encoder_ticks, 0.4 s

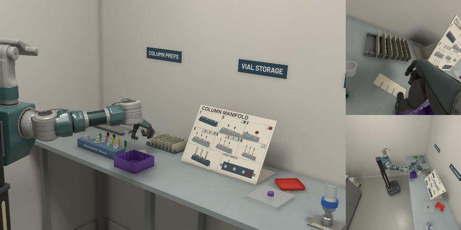R joints 98 48 -104 86 -121 83 -85, 644 -311 921, 0 1 -100, 59 -81 -1, 29, tips 15 16 109, 16 77 109, 6 43 72, -10 40 65, -21 39 58. Torso joints 635. Base. Camera -1267 -1175 1633, 90 33 -27, 35 -94 3
3158,2599,866,3021,670,2996,1078,29,15,16,109,16,77,109,6,43,72,-10,40,65,-21,39,58,635,0,0,2048

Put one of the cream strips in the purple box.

3102,2587,850,3007,632,2949,1120,30,16,16,107,16,79,107,6,43,75,-10,40,66,-21,39,60,635,0,0,2048
